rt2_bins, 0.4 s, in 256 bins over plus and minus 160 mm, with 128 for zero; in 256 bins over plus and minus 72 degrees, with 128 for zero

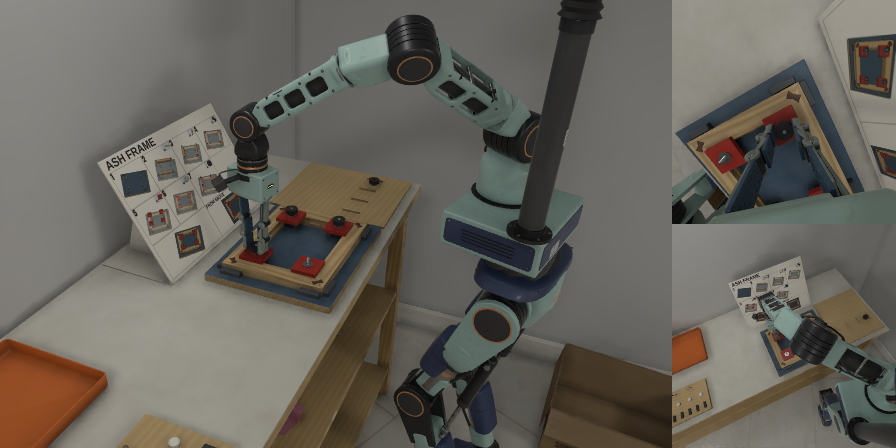R 432 393 69, 0 1 -100, 100 5 0, 30. Base. Camera -371 1191 772, 51 -70 -50, -80 -61 4

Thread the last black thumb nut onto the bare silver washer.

0 127 127 130 128 128 128 181 128 128 128
